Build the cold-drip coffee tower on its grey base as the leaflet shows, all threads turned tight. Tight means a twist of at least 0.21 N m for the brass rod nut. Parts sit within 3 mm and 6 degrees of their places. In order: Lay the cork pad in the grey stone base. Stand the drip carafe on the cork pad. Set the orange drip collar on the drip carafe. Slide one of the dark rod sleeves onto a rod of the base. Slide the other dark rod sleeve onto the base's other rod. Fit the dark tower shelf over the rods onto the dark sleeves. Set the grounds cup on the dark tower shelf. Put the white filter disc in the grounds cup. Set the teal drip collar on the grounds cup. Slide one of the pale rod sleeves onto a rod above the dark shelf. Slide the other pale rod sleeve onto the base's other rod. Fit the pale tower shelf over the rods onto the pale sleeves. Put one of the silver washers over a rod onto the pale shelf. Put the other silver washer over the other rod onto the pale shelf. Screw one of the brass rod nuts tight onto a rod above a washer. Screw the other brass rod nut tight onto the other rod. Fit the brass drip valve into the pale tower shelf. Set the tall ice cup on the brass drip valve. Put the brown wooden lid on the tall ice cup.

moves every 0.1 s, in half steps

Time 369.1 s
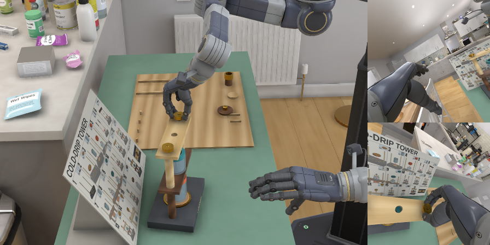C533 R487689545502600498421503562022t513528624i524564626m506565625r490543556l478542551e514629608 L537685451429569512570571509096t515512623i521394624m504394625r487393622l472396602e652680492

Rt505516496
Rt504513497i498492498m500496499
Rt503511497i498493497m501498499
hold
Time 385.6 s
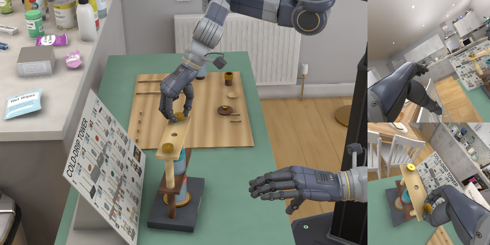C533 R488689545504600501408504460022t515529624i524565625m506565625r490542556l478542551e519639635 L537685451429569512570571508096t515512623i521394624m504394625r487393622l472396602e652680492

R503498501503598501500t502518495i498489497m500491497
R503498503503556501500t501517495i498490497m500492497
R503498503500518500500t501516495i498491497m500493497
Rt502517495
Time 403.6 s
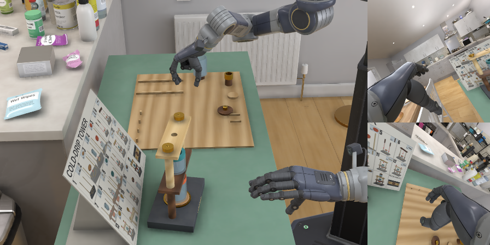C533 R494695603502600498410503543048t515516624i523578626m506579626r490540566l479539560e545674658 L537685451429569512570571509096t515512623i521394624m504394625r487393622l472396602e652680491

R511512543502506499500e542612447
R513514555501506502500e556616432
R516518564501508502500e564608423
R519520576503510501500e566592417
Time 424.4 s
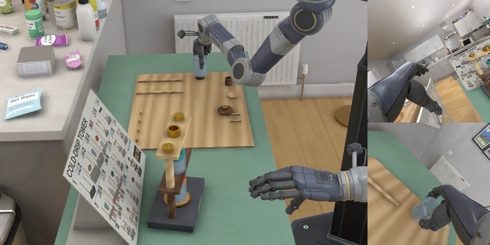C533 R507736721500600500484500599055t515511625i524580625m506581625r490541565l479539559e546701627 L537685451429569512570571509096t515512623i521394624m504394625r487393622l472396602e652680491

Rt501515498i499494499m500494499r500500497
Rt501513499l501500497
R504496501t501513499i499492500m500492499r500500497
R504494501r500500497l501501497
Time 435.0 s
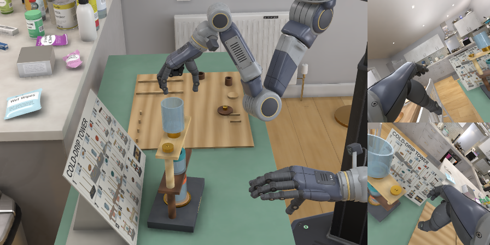C533 R489684574499600499400499497071t515504625i524589625m506590626r490540566l478539560e550700575 L537685451429569512570571509096t515512623i521394624m504394625r487393622l472396602e652680491

R522550590502506499500
R525550588502506499500
R527550588500508500500
R532550589500508500500
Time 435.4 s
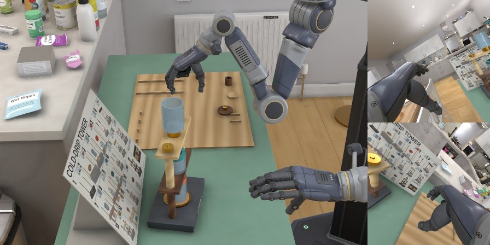C533 R494696593500600499400500502071t515504625i524589625m506590626r490540566l478539560e559709585 L537685451429569512570571509096t515512623i521394624m504394625r487393622l472396602e652680491

R536550587500508500500
R539550584500506500500
R543550583502506499500
R546550582502508499500
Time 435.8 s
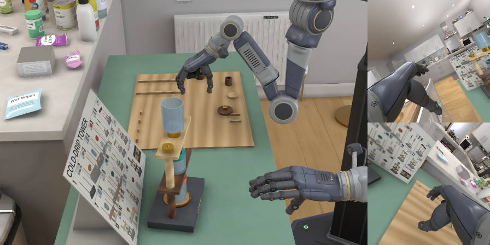C533 R502707612500600500400500507071t515504625i524589625m506590626r490540566l478539560e572715594 L538685451429569512570571509096t515512623i521394624m504394625r487393622l472396602e652680491

R550548579500508500500
R553548578500506500500
R553548578500506500500
R555548577500508500500
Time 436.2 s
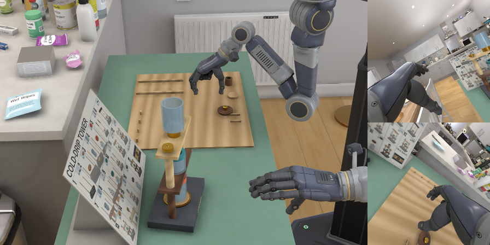C533 R513718629500600500401500512071t515504625i524589625m506590626r490540566l478539560e589718602 L538685451429569512570571509096t515512623i521394624m504394625r487393622l472396602e652680491

R555548577500508500500
R555548577500506500500
R551552570502506499500
R541558556502506499500
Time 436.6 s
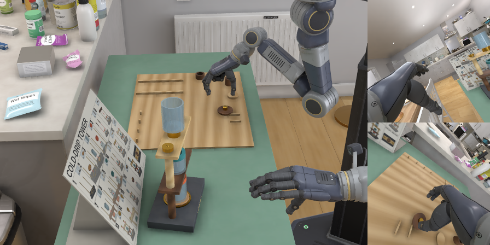C533 R524729645500600500401500517071t515504625i524589625m506590626r490540566l478539560e604716604 L538685451429569512570571509096t515512623i521394624m504394625r487393622l472396602e651680491

R529558539500504500500
R515552521
R507538508
hold
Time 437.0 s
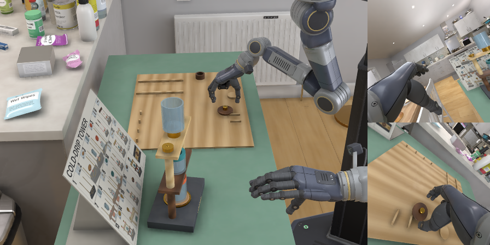C533 R528741651500600500402500519071t515504625i524589625m506590626r490540566l478539560e612714605 L538685451429569512570571509096t515512623i521394624m504394625r487393622l472396602e651680491

hold
R500498500
hold
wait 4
R499500503
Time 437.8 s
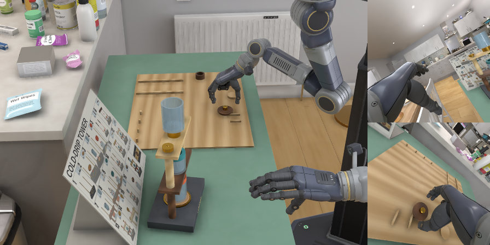C533 R528741651500600500402500519071t515504625i524589625m506590626r490540566l478539560e613713605 L538685451429569512570571509096t515512623i521394624m504394625r487393622l472396602e651680491

hold
hold
hold
R503512501t500507500i500491500m500492500
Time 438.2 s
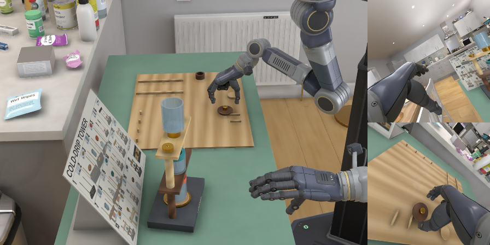C533 R528741651500600500402500519071t515504625i524589625m506590626r490540566l478539560e612714605 L538685451429569512570571509096t515512623i521394624m504394625r487393622l472396602e651680491

R503524501t500510500i500488500m500488500
R503530501t499510500i500488500m500488500
R503526501t499509500i500488500m500488500
R503516501t500509500i500495500m500494500
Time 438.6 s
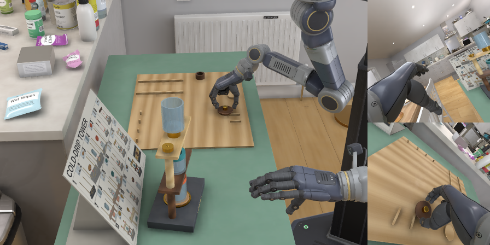C533 R528747651500600500402500519045t515515625i524575625m506575626r490540566l478539560e615713605 L538685451429569512570571509096t515512623i521394624m504394625r487393622l472396602e651680491

Rt500509500i500495500m500494500
Rt500502499m500497499
Rt500505498i499494499m500494498r500500498l501501498
Rt500502500i500499500m500499500r500501500l501500500
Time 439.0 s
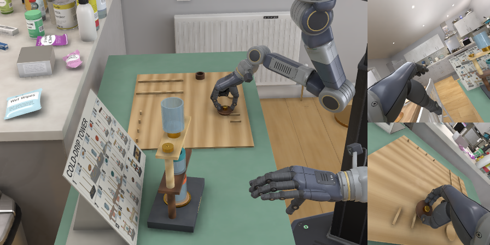C533 R528748651500600500402500519032t515522624i524569625m506569625r490540566l479539559e615712605 L538685451429569512570571509096t515512623i521394624m504394625r487393622l472396602e651680491

Rt500507500i500498500m500498500r500500499l500500499
Rt500500501i500501501m500502501r500500501l500500501
Ri500501500
Rt500503500i500496500m500497500
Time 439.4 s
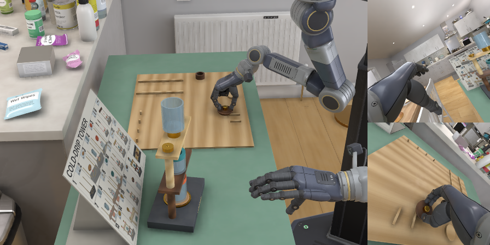C533 R528748651500600500402500519029t515525625i523569626m506569625r490540566l479539559e615712605 L538685451429569512570571509096t515512623i521394624m504394625r487393622l472396602e651680491

R500498500t500505500i500494500m500495500
Rt500506500m500495500
Rt500505500i500494500m500495500
R501500502t500504500i500494500m500495500
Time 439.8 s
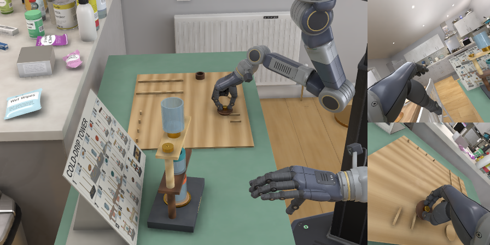C533 R528747651500600500402500519015t515531625i524561626m506562625r490540566l479539559e615712605 L538685451429569512570571509096t515512623i521394624m504394625r487393622l472396602e651680491

Rt500505500i500494500m500495500
Rt499500500i500494500m500495500
Rt500503499i500497499m500499499
Rt501508497i499497498m500498498r500500499l500500499
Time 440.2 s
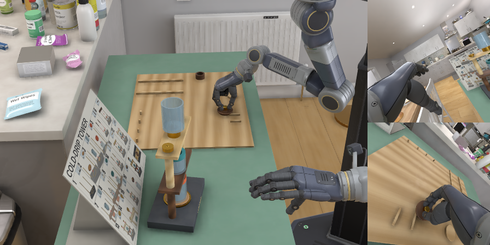C533 R528747651500600500402500519012t515532625i524557626m506560625r490540566l479539559e615713605 L538685451429569512570571509096t515512623i521394624m504394625r487393622l472396602e651680491

Rt501513496i499496498m500497498r500500497l500500497
Rt501513496i499495498m500495498l501500497
R500496500t501511497i499494498r500500497
R500490500r500500497l501501498
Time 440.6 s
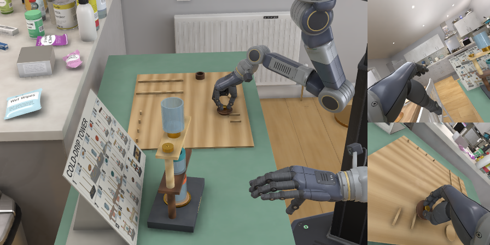C533 R528747651500600500402500519010t515534624i524558626m506560625r490540562l479539556e615713605 L538685451429569512570571509096t515512623i521394624m504394625r487393622l472396602e651680491

R501476502l501500498
R503460501r500500497l500500498
R503452501l500500498
R503454501r500501497l500500498
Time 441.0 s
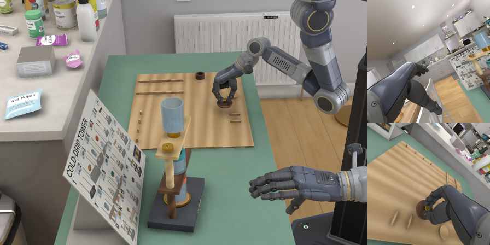C533 R528738651500600500402500519010t515534624i524558626m506560625r490540559l479540553e612714605 L538685451429569512570571509096t515512623i521394624m504394625r487393622l472396602e651680491

R503472501
Rr500501498l500501498
hold
Rr499501499
R499496498
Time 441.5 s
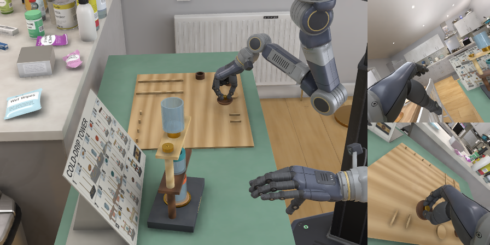C533 R528736651500600500402500519010t515534624i524558626m506560625r490541557l479541551e609715604 L538685451429569512570571509096t515512623i521394624m504394625r487393622l472396602e651680491

R488486487t501509497r499501499l500501499
R473472473500498500500t501508498m500496498r500501499
R457458455500496500500i499495498
R446448441500494500500t501507498
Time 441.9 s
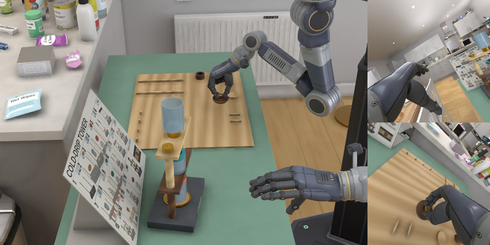C533 R522731645500600500402500518010t515533624i524558625m507560625r490542556l478542551e603716604 L538685451429569512570571509096t515512623i521394624m504394625r487393622l472396602e651680491

R441442439500494500500i499496499m499497499l500500501
R441440437500494500500
R441440437500494500500
R441440437500492500500
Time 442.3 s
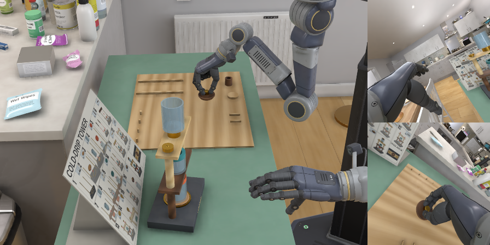C533 R509718631500600500401500513011t515533624i524558626m506560625r490543556l478542551e583717599 L537685451429569512570571509096t515512623i521394624m504394625r487393622l472396602e651680491

R441440437498492501500
R442440436498494501500r500500501
R444440436500494500500
R444440436501494502500
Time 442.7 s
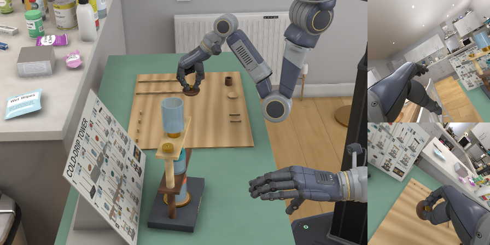C533 R495705616500600500400500508011t515533624i524558626m506560625r490542557l478542551e563712591 L537685451429569512570571509096t515512623i521394624m504394625r487393622l472396602e652680491

R448440433501494502500
R451440429500492500500
R457440428500492500500
R460440425500492500500
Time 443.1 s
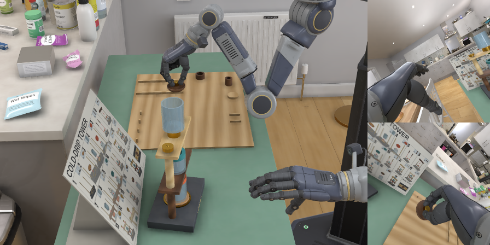C533 R484692601500600500400500503011t515533624i524558626m506560625r490543557l478542552e549703583 L537685451429569512570571509096t515512623i521394624m504394625r487393622l472396602e652680491

R465440421499492503500
R471440419499494503500
R478442417500494500500
R483442413500494500500
